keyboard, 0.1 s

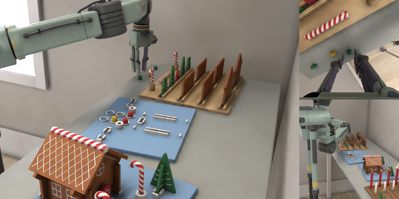R -23 423 1274, 0 100 -1, -77 -1 -64, 29. Base. Camera 474, 1 40 91, 100 -3 0

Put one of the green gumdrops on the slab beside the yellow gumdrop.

-
